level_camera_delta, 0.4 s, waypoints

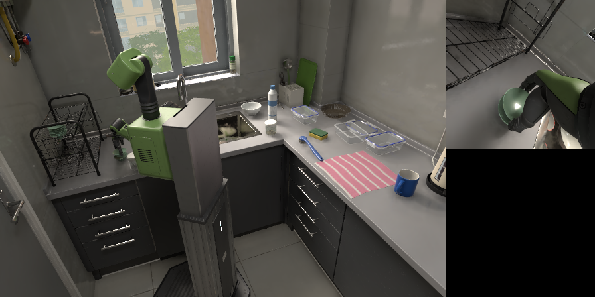R -684 834 1463, -1 100 -3, -52 2 86, 72, tips 15 4 125, 24 91 125, 6 90 125, -11 43 56. Base. Camera 1710, -4 51 86, 100 8 0

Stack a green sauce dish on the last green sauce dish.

R500517500499501500485t501522499i499487500m500492499r500500500 B500500500
